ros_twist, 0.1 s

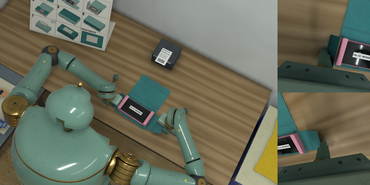R 416 -295 35, 2 13 -99, -12 -98 -13, 0. L 443 1 14, 25 -2 -97, -10 -100 -1, 0. Base. Camera -248 -385 1748, 41 15 -90, 46 -88 6

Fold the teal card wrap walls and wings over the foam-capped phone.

right_twist: {linear: {x: 0.005, y: 0.040, z: 0.041}, angular: {x: 0.59, y: -0.07, z: 0.00}}
right_gripper: {position: 0.000}
left_twist: {linear: {x: -0.001, y: 0.004, z: 0.000}, angular: {x: 0.00, y: 0.00, z: 0.00}}
left_gripper: {position: 0.000}
cmd_vel: {linear: {x: 0.000, y: 0.000}, angular: {z: 0.00}}
